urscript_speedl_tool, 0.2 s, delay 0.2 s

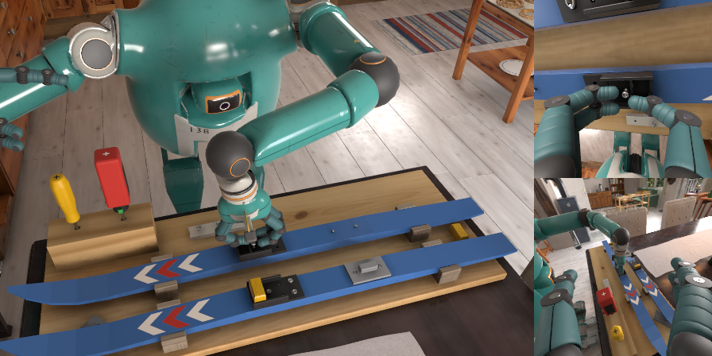R -331 363 584, 94 33 -8, -9 3 -100, 126, tips 0 -75 146, 12 74 147, -12 74 147. L -27 670 600, 14 98 14, -98 15 -12, 11, tips 0 15 128, 12 -13 130, -12 -11 129. Base. Camera 740, 0 65 76, 100 1 0

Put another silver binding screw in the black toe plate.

speedl(in_tool([0.000, 0.000, 0.000, 0.00, 0.00, 0.00]), a=5) # right
rq_move(0) # right
set_thumb([0.000, 0.000, 0.000]) # right
set_index([0.000, 0.000, 0.000]) # right
set_middle([0.000, 0.000, 0.000]) # right
speedl(in_tool([-0.033, 0.003, -0.077, 0.03, 0.04, 0.25]), a=5) # left
rq_move(232) # left
set_thumb([0.000, -0.006, 0.000]) # left
set_index([0.000, 0.000, 0.000]) # left
set_middle([0.000, -0.006, 0.005]) # left
set_base([0.000, 0.000, 0.00])
